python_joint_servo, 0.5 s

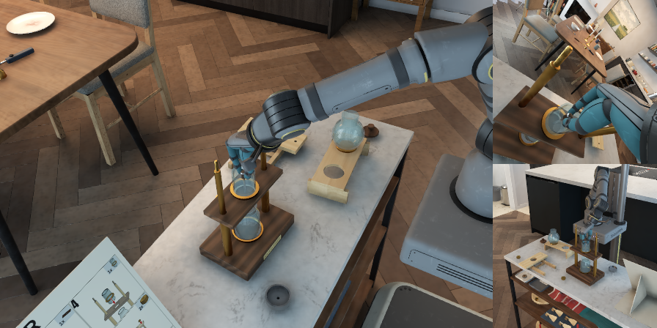R joints -60 24 -24 92 -28 48 72, 488 262 213, 0 0 -100, 96 -29 0, 3, tips 13 27 104, 13 47 105, 5 38 53. Torso joints 527. Base. Camera 118 792 843, 41 -60 -69, -85 -52 -5
arm.servo_j([-1.051, 0.419, -0.425, 1.604, -0.488, 0.835, 1.260])
arm.gripper.move(0.003)
arm.move_thumb(0.013, 0.027, 0.104)
arm.move_index(0.013, 0.047, 0.105)
arm.move_middle(0.005, 0.038, 0.053)
torso.move(0.527)
base.move(0.000, 0.000, 0.000)

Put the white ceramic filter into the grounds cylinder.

arm.gripper.move(0.008)
arm.move_thumb(0.013, 0.023, 0.105)
arm.move_index(0.013, 0.051, 0.106)
arm.move_middle(0.005, 0.037, 0.053)
